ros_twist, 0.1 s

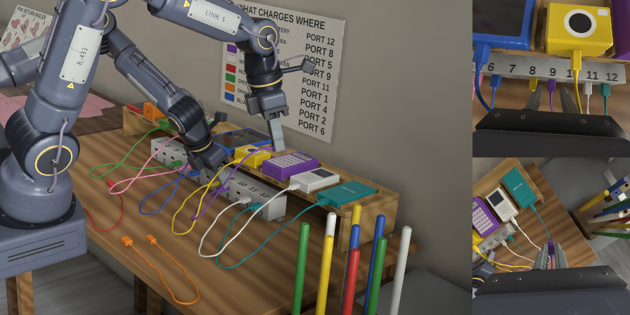R 465 -412 273, 23 -13 -97, -51 -86 0, 13. L 570 -111 61, 50 0 -86, -1 -100 0, 36. Base. Camera -403 -1260 696, 62 70 -35, 76 -65 5

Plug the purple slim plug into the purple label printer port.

right_twist: {linear: {x: 0.002, y: 0.015, z: -0.002}, angular: {x: 0.01, y: 0.01, z: 0.09}}
right_gripper: {position: 0.000}
left_twist: {linear: {x: -0.097, y: -0.005, z: 0.182}, angular: {x: 0.00, y: 0.00, z: 0.00}}
left_gripper: {position: 0.036}
cmd_vel: {linear: {x: 0.000, y: 0.000}, angular: {z: 0.00}}
